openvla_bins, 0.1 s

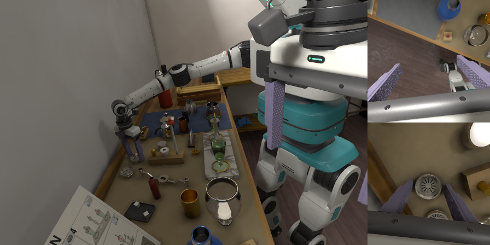R -231 162 1029, 16 87 47, 81 15 -56, 73. L 186 56 306, 16 87 47, -46 -36 81, 128. Base. Camera 1430, -16 -87 -47

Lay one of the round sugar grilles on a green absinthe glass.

128 128 128 128 128 128 145 128 128 128 128 128 128 255 128 128 128
